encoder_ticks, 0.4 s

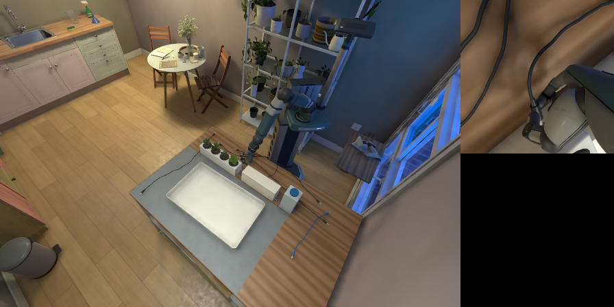R joints 62 49 109 -5 -118, 285 -508 861, -19 -79 -59, 59 39 -71, 3, tips 18 33 106, 18 58 108, 7 44 64. Torso joints 708. Base. Camera 1271 -690 2159, -63 6 -77, 8 100 2
2757,2605,3291,1992,704,3,18,33,106,18,58,108,7,44,64,708,0,0,2048

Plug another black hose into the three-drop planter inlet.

2768,2612,3270,2048,551,0,18,35,105,19,55,106,7,45,64,708,0,0,2048
